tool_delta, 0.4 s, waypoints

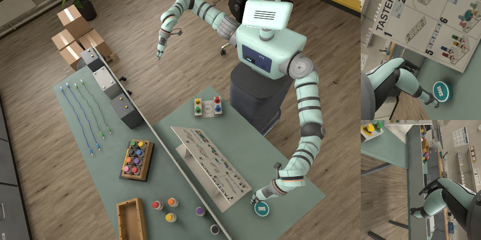R -280 831 868, -40 91 13, -32 0 -95, 25, tips 12 13 104, 13 65 105, 5 37 62. L 171 963 79, 7 98 -20, 95 0 32, 59, tips 13 9 104, 13 -88 104, 5 -36 62. Base. Camera 1092, -17 88 45, 98 19 0

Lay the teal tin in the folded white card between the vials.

R500500500500500500501t500500500i500500500m500500499 L481497564499500494499t500500500i500500500m500500499 B500500500
